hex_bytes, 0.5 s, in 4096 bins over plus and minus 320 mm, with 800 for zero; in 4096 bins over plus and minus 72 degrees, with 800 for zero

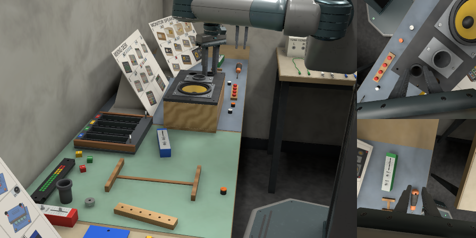R 349 558 2157, 0 100 0, 98 0 -19, 32. L 139 533 1629, 0 100 0, -82 0 -57, 41. Base. Camera 1451, 0 42 91, 100 -1 0

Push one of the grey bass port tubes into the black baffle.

8017FF801800800800C1F7FF8007EA800800800C19800800800
